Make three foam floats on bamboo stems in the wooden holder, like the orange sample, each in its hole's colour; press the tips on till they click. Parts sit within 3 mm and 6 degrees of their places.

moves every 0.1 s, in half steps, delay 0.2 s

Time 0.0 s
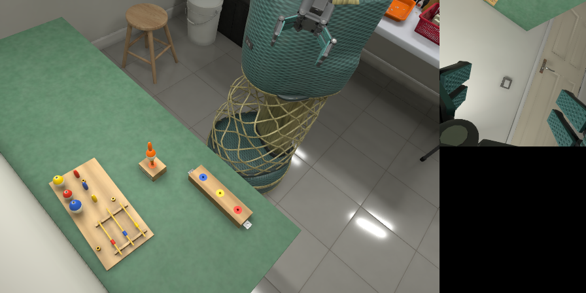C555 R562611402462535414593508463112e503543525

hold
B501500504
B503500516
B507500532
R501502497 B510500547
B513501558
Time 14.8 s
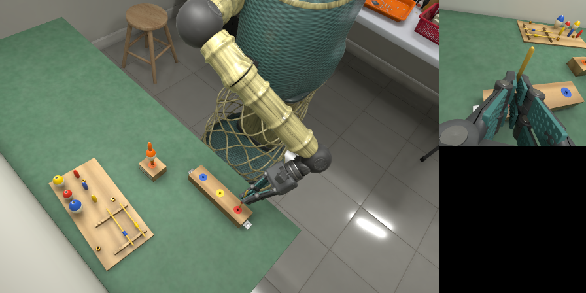C555 R547703344424557468462500592004e502609415

R495506497
R495510497
R498510498
R500510500
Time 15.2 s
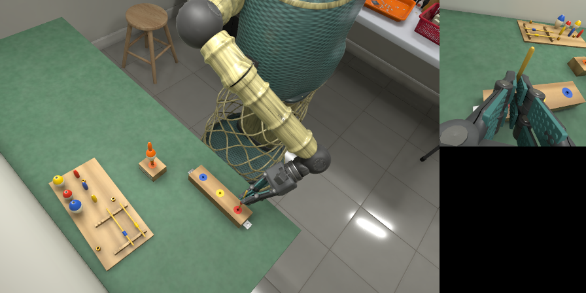C555 R546704343424557468462500592004e502610415

R500512500
R500516500e495514497
R500520500500500498500
R498524500501500496500
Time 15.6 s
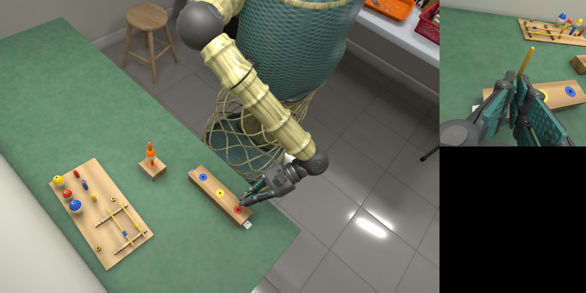C555 R546707343424557468462500592004e502612414

R498524500501500496500
R498518500499500496500
R498514500499500496500
hold
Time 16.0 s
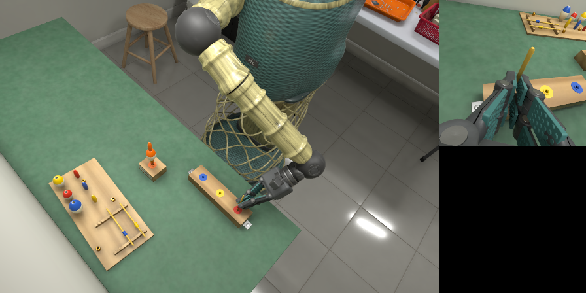C555 R546712343426559468462501592004e501615414

R500502500
hold
hold
R500500500500500500516
hold
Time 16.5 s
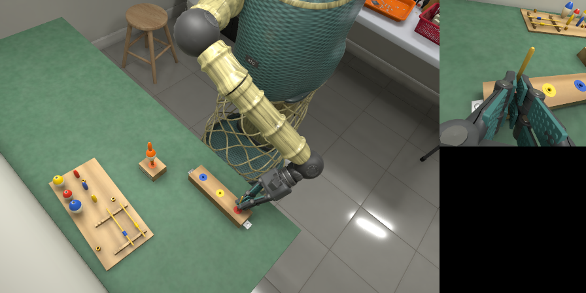C555 R546713343426560469462501592004e501615414

hold
hold
R504494501
R509482505e500494502
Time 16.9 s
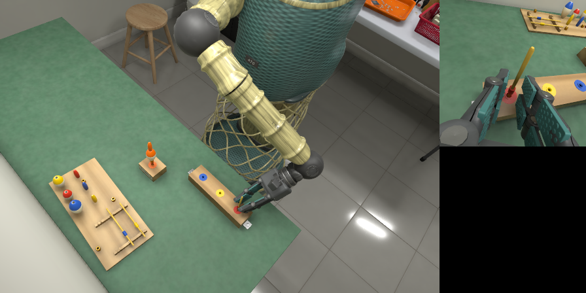C555 R546713343426560469462501592022e501615414

R518460510e501482506
R528436512e505468509
R526420512499504494500e494460515
R510416513497510482500e467464523
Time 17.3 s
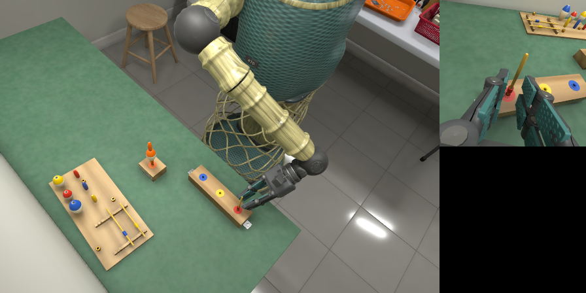C555 R549705344427560468462502592022e501611415

R483428507494516475500e440474529
R460446502494520471500e422490532
R445466496493520469500e412506533
R438480491493520469500e408516536
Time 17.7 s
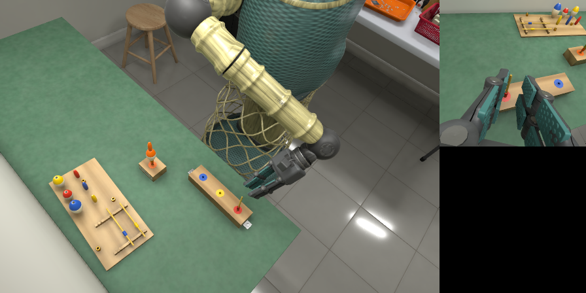C555 R547689346434571473472510596022e490606421

R432488490493518469500e409518540
R432494490493518469500e413524539
R434498489493520469500e415530541
R434502489493520469500e421534540
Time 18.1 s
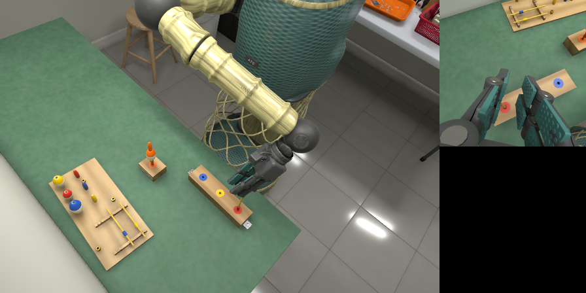C555 R533686344449583478490520597022e471610429

R432504490493518469500e423538542
R434506489493518469500e425542543
R434510489493520469500e430544545
R433510488493520469500e434546544
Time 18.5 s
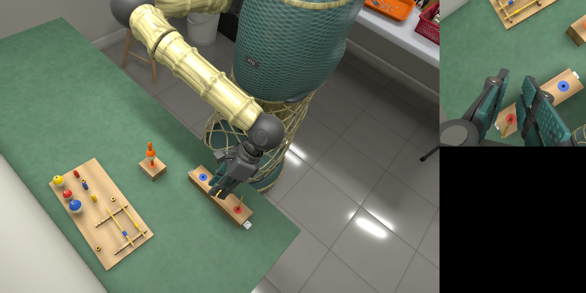C555 R519687342467592479509525596022e454618438

R433512488493518469500e436550546
R435512487491518469500e440550547
R435514487494518471500e446550546
R435514487493518469500e450550546
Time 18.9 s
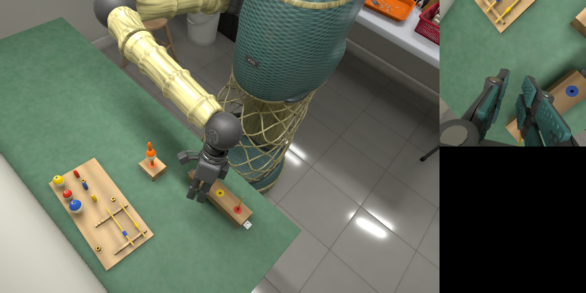C555 R505690339486597478529525592022e440628448

R435518487493520469500e452554547
R435518487493520469500e456556547
R437518487491518469500e460554546
R437518487491518469500e466556541
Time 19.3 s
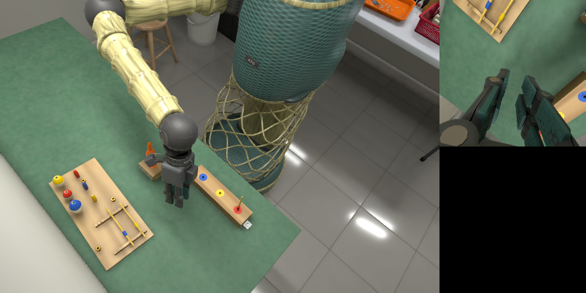C555 R491694337505596474547520586022e431639457

R438522489493518469500e468558543
R437524487493520469500e473556538
R437526487493520469500e477558538
R439528487491518469500e480566539
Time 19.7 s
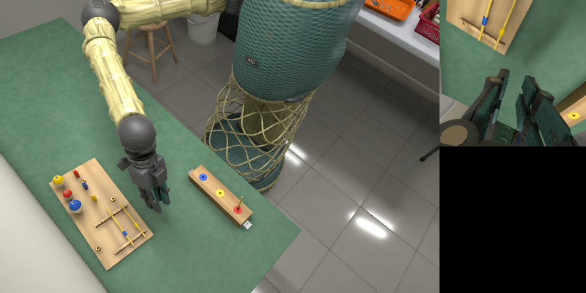C555 R477698334523591467562512577022e424651466

R439530487492516473500e485558533
R444542490495514479500e490552526
R458538490496510486500e495542519
R479532495
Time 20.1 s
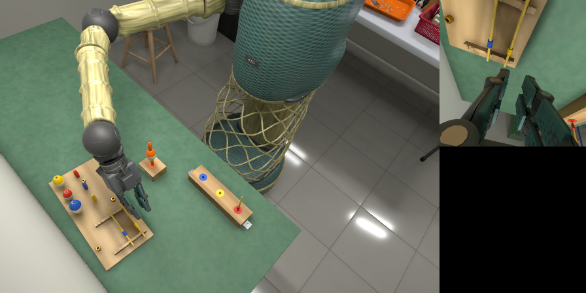C555 R464706332537584459573501569022e421663473

R496520499500502498500
hold
R500502500500500500500
hold
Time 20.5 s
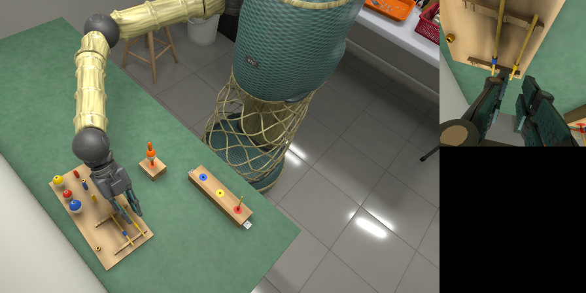C555 R461711331538582458574499567022e421667474

hold
R502514500
R500532500
R500546500e503526504
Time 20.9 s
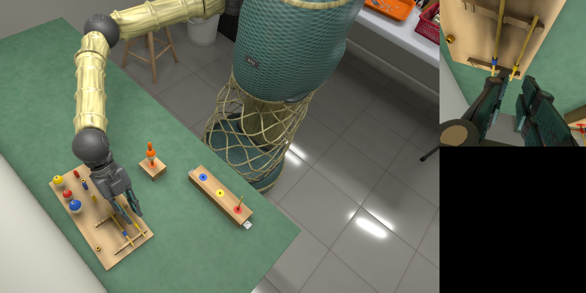C555 R461712331538582458574500567022e421668474

R500546500498500500500e503528504
R500538500e502520502
R500524500e502512500
R502512500
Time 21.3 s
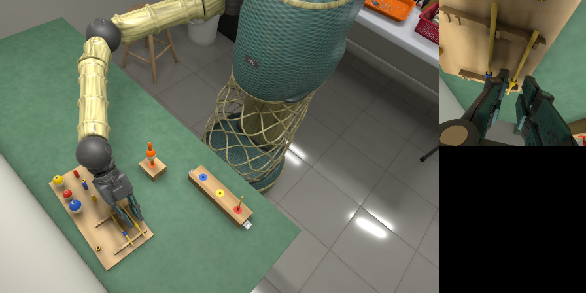C555 R461721331538582457574500567022e421672474

hold
R500500500
R500500500500500500478
hold
hold
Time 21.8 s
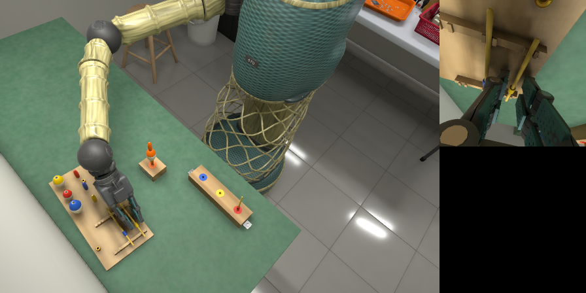C555 R461723331538582457574500567022e421673474

hold
hold
hold
R500486500
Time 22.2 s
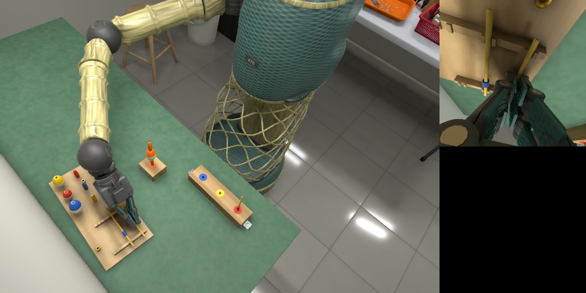C555 R461723331538582457574500567004e421673474

R502470502500500502500
R511450504503496508500e497468496
R521440507504492514500e500456488
R532446511507488521500e503442481
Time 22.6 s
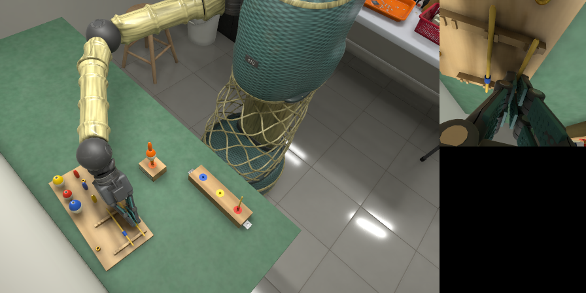C555 R461719331538582458574501567004e421670474

R540458514508484529500e508438475
R545470516509482533500
R545474516509482533500
R545478518509482531500
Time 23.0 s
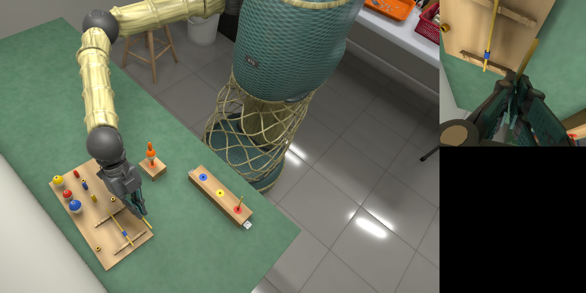C555 R468708334526590465566510574004e422657469

R547480517511482531500e523448464
R547482517511482533500e527450462
R549482517509482533500e529450461
R549482517509482533500
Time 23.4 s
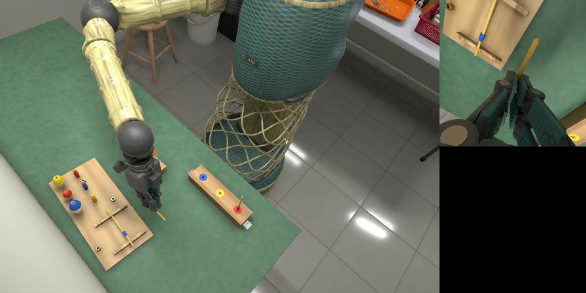C555 R478703337508596473552519583004e427645462

R551488519509482531500
R549488519509482531500
R549488519509482533500e541456460
R551488519511482533500
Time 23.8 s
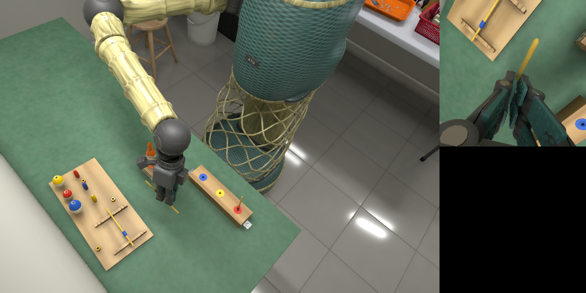C555 R488700341488597479535524591004e434633454

R551490517511482531500
R551488517509482531500
R549492519509482533500e554460458
R551494519509482533500e556466457
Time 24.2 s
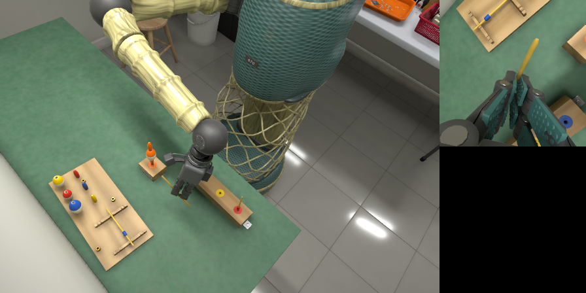C555 R499698345468593482516524596004e444623445

R551496517509484531500e559464459
R551496517509484531500e563462460
R551496519509482533500e567466460
R551498519509482533500e567468462
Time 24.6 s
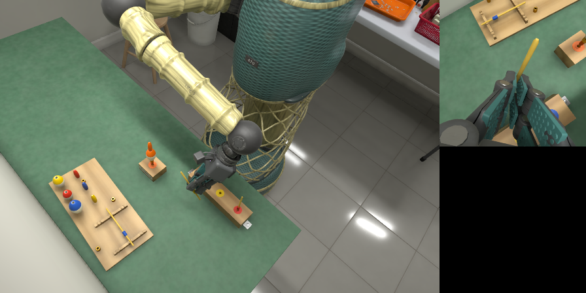C555 R510696349449584483498519598004e456616437

R551498517509482531500e571470461
R551502517509482531500e573474463
R551506519509482531500e575482463
R551516519508484529500
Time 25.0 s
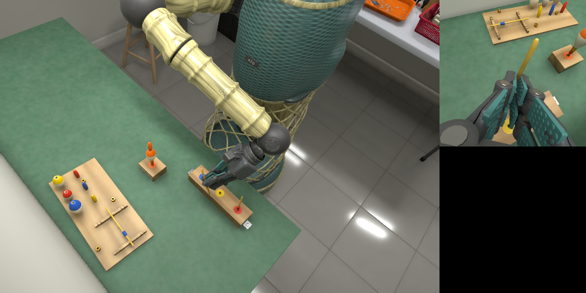C555 R521696352433571479481511598004e471609429

R549522517505488523500
R532526511504492514500
R515524504
R502516502500500500500
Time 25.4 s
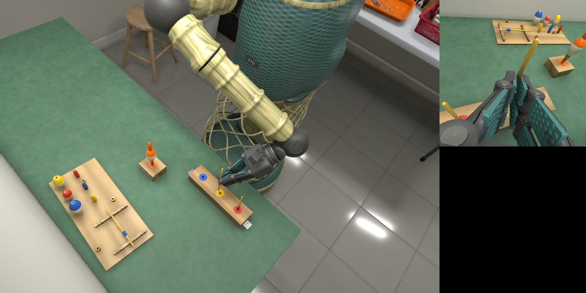C555 R532699356423558475469501595004e485608422

Re498508498
hold
hold
R498506500
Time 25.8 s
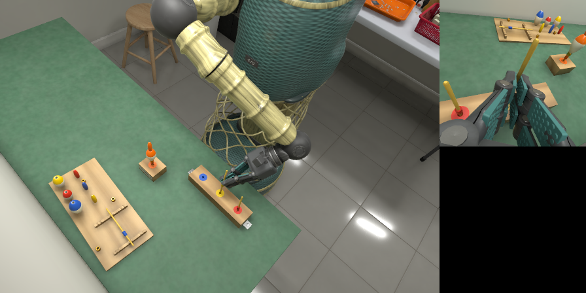C555 R532702356422557474469500595004e486610421

R498512500
R500512500
R500510500
R500510500
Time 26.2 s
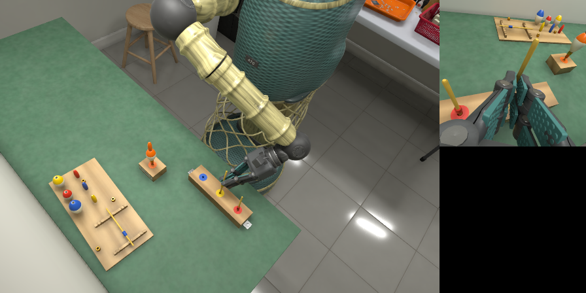C555 R532704356422557474469500595004e486610421

R500512500
R500516500e497514496
R498520500e497520494
R498524500500500498500
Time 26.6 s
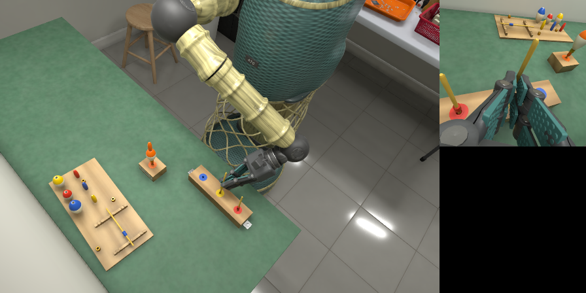C555 R532706356422557474469500595004e486612420

R498524500499500496500
R500518500499500496500
R500512500499500496500
hold
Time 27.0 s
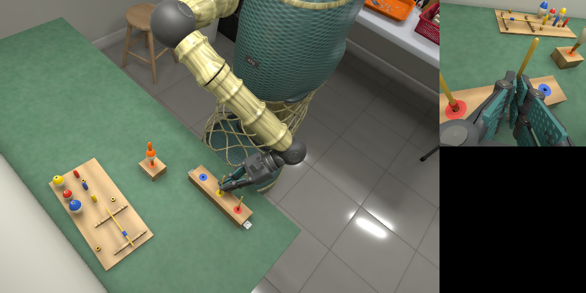C555 R532711356423559474469501595004e485615419

R500502502
hold
R500500500
R500500500502500500516
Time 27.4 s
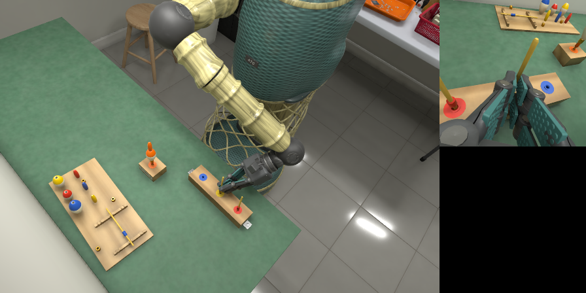C555 R532712356424560474469502595004e485616419

hold
R500500500500500500500
hold
R502498500
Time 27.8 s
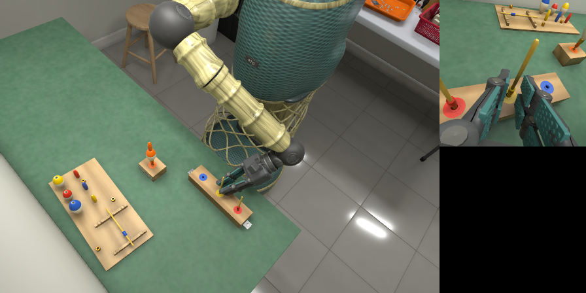C555 R532712356424560475469501595022e485616419

R506488501
R513474504
R524450509e503478506
R530428512500502498500e501468510
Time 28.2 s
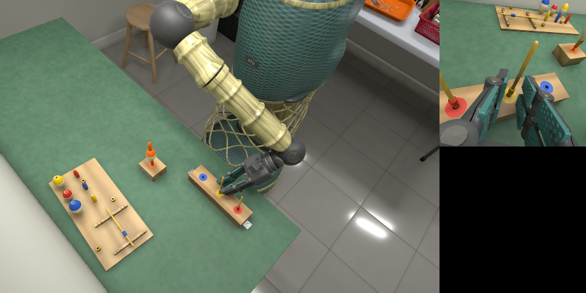C555 R533710357424560475469501595022e485614420

R521416507498506488500e500438524
R504414499495512481500e489424536
R480426491492516473500
R461444483491518469500
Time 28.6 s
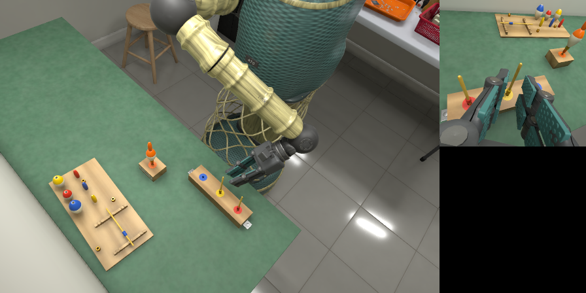C555 R537693358428565477473505596022e485603424

R444460476493518469500
R438470475493518469500e419516542
R435480473491518469500e417528542
R431486474491518469500e423530542
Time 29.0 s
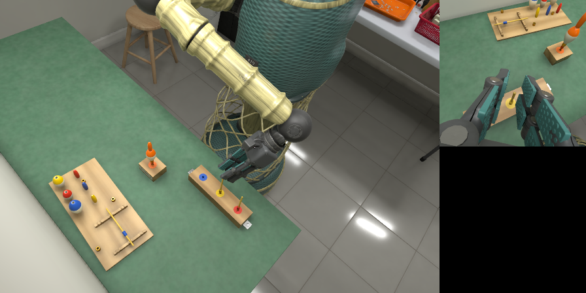C555 R527683354442579481489515598022e469601434

R431492472491518469500e427532541
R433494473491518469500e431536540
R433500473491518469500e437540538
R431502472491518469500e439542539
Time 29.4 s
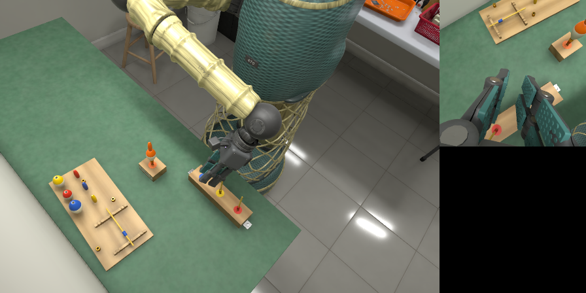C555 R512681348459590483507522597022e453609442

R431504472491518469500e443546537
R431506472492518471500e447548536
R433508473491518469500e451550536
R435512473491518469500e455552535
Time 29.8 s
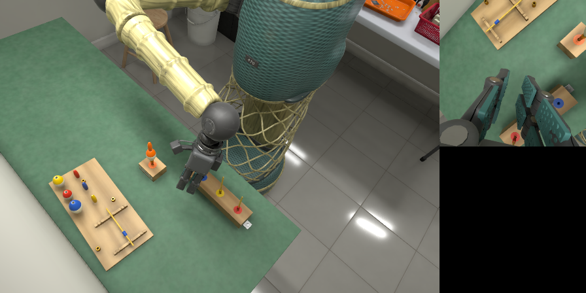C555 R497682342478596482525524594022e441618450

R433514473491518469500e459552534
R435518473491518469500e462554532
R435518473491518469500e466558529
R435522473492518471500e470556529
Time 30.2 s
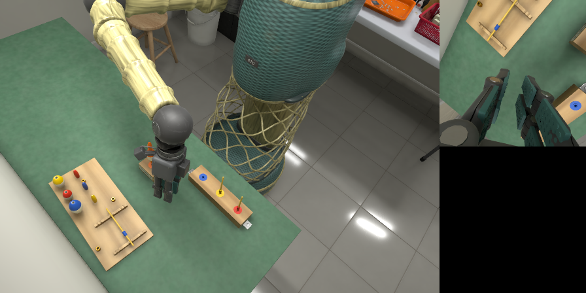C555 R483685336498597478543521588022e432630457

R438526475489518469500e472556528
R440528474489516469500e475558526
R440532474491518469500e479566523
R442536476491518469500e483564521
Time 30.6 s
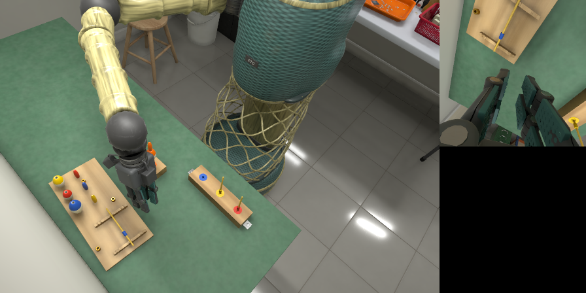C555 R469691331517594470558515580022e426642463

R444544478491518469500
R450550479492518471500e489572522
R461556483493514477500e494564513
R474562488493510483500e497556508
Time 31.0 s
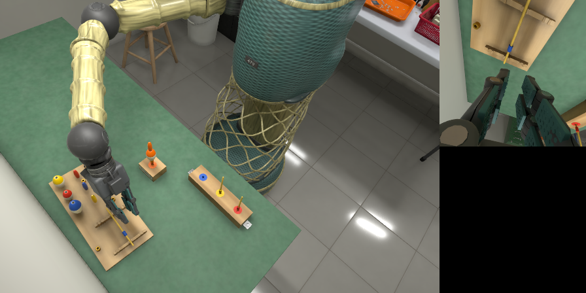C555 R457700326533586462571504571022e423656467

R487550494e499542508
R496530499
R500512500500502500500
R502502500
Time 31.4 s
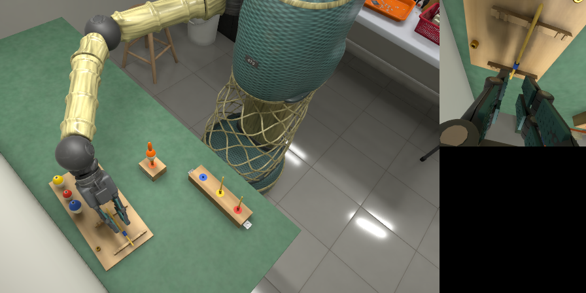C555 R453711324538582458574500567022e423665468

hold
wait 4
R502498500
hold
hold
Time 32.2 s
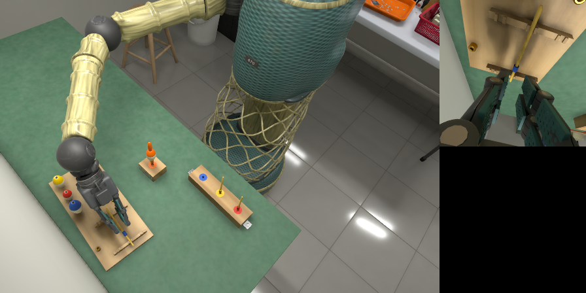C555 R454711324538582458574500567022e423665468

hold
R500516500
R500532500498500500500
R500544500
R500546500e503528504
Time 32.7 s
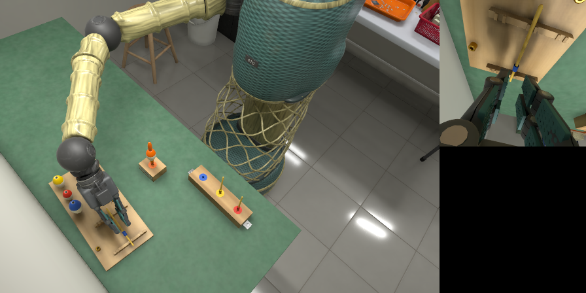C555 R454713324538582458574500567022e423666468

R500538500
R500524500
R500512500
hold
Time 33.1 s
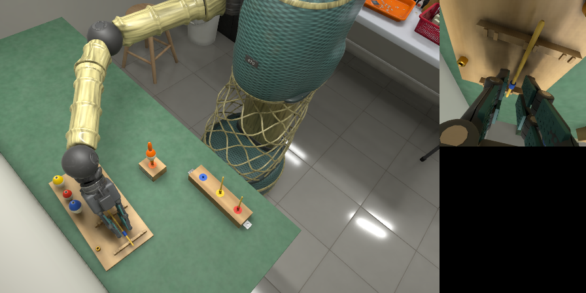C555 R453722324538582457574500567022e424670468

hold
R500500500500500500478
hold
hold
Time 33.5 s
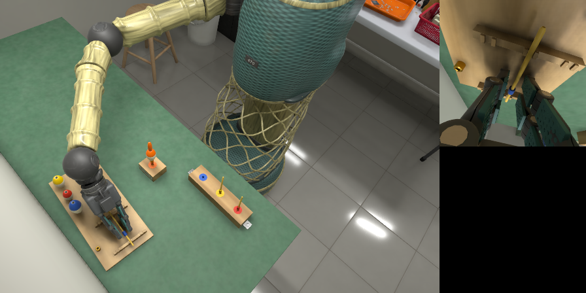C555 R454723324538582457574500567022e424671468

hold
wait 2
R500486500
R502470502
R509450507503496506500e497470496
